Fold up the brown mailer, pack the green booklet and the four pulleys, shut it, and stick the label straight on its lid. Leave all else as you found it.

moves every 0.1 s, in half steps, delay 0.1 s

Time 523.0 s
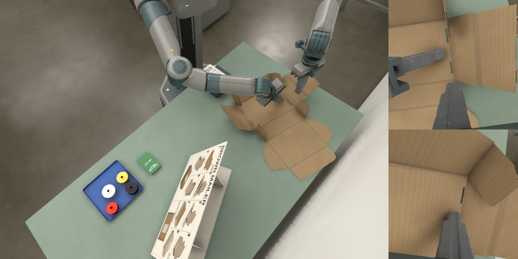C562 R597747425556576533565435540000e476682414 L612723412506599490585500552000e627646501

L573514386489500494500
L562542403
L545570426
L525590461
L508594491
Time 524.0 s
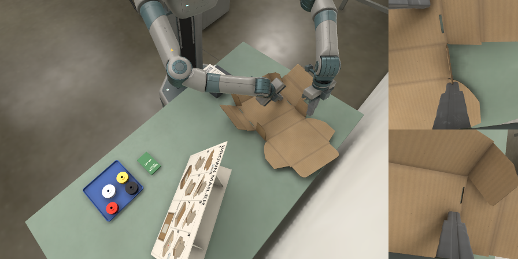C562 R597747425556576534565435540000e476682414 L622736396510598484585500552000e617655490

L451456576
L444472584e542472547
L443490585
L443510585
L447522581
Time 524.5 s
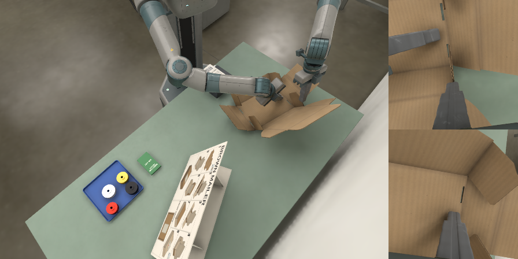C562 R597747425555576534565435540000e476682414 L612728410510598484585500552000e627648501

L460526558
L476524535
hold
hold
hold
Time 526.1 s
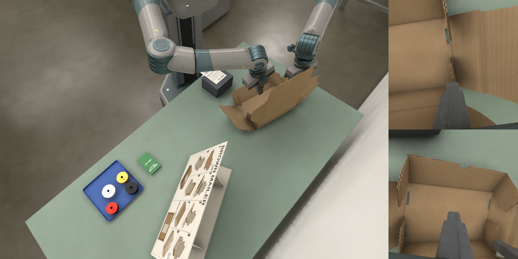C562 R560722416520598510583478551000e462644404 L607732418509598485585500552000e631649507

R370500479481500536500e470460496
R408524486487500525500
R451540491
R490540481
R515530469
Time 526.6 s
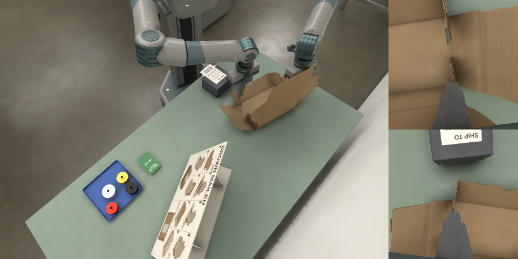C562 R541724413502600500585499552000e457640403 L607732418509598485585500552000e631648507

R527522458
R532528454
R534534453
R532540454
R530544457
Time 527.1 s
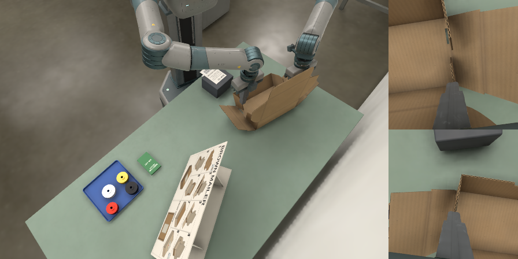C562 R546728404500600500585500552000e463645404 L607732418509598485585500552000e631648507

R526546462e539532509
R516542474
R507532488 L498504506
L494476511
L492442516
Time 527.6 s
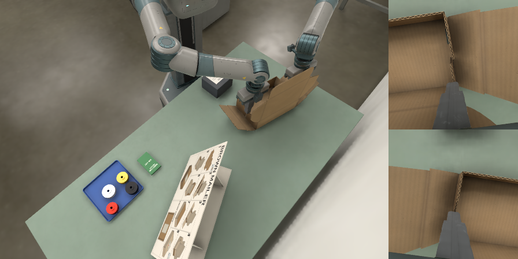C562 R551734397500600500586500552000e468648405 L607732418509598485585500552000e631648507

L495414535498500509500
L500406557496500515500
L506414580492502525500
L513422594491504529500
L531436598492504535500e557498638
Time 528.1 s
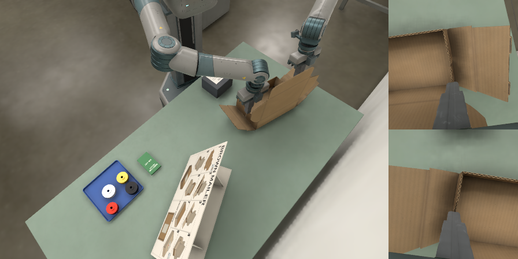C562 R551734397500600500585500552000e468648405 L606716428501598482585508552000e639643521

L550450593492504538500e549508636
L573470581491502539500e540520628
R497514500 L592486568489502538500e531534616
L602500558491502536500e522538599
L605512552489504535500e515536580
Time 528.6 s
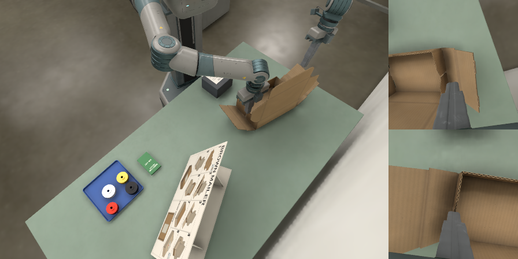C562 R551734397500600500585500552000e468648405 L619709445476594476581533548000e647646547

L594538543491504534500e507548558
L577566532489502532500e504556537
L555592522491502529500e499564514
L538604513492502525500e496562499
L521580507494502516500
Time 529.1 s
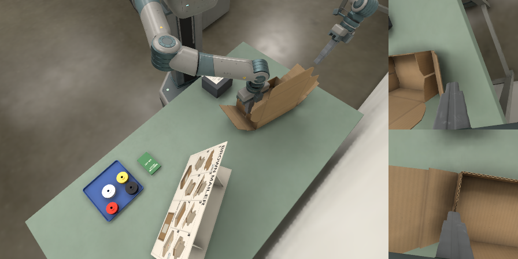C562 R551734397500600500585500552000e468649405 L635720452455584471572554544000e648657555

L509548502
hold
hold
hold
hold
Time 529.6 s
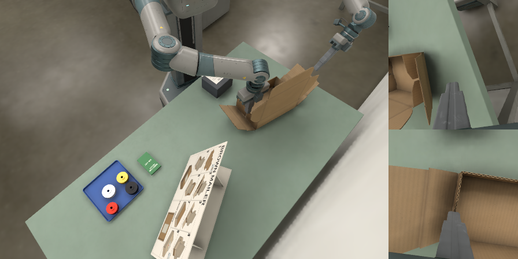C562 R551734397500600500585500552000e468649405 L637728453450581470569558542000e648660555

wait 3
L497498497
hold
hold
R497518500 L491540495495500509540
R496522499 L482576490489500520540
L464584481483500530540
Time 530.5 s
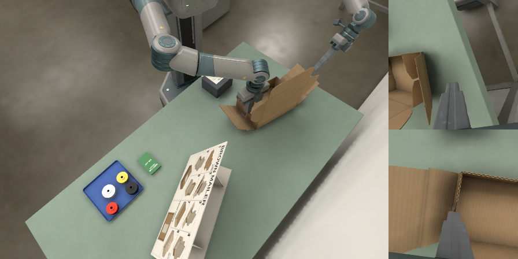C562 R551734397500600500585500552000e468649405 L637728453450581469569559542003e648661554

L449556468479498535521
L430518456480498530500
L418490448485498521500e491528480
L406468441495500506500
L399458437505500491500
